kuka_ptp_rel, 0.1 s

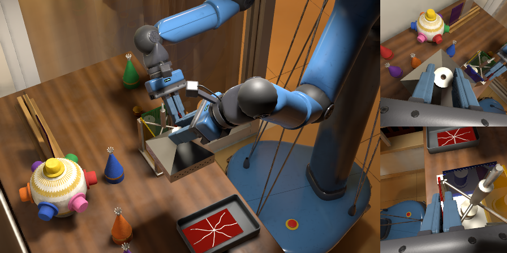R joints -23 24 73 44 -89 101, 503 135 131, -17 69 -71, 97 25 0, 8. L joints 32 22 115 45 -110 137, 556 342 325, 57 -43 -70, -60 -80 0, 31. Torso joints 778. Base. Camera 760 1114 1233, -19 -64 -75, -96 28 0

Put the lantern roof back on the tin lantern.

R: PTP_REL {A1 0.01, A2 0.02, A3 -0.19, A4 0.02, A5 0.08, A6 -0.12}
R: GRIP(22.6)
L: GRIP(0.2)
